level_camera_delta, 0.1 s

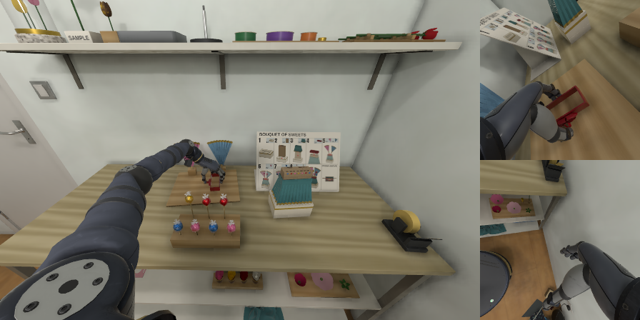R 472 402 -71, -32 91 -28, 69 42 59, 96, tips 15 -12 123, 21 106 124, 4 106 125, -13 107 122, -28 104 102. L -140 528 653, 0 100 0, -99 0 -11, 66, tips 15 -7 124, 24 -88 125, 6 -88 125, -10 -40 65, -21 -40 58. Base. Head 34 32. Camera 568, 0 52 85, 100 0 0

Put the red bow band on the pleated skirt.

R500500500t500500500 L510467499500491500498t500499500i500501500m500501500r500500500l500500500 B500500500 E499500
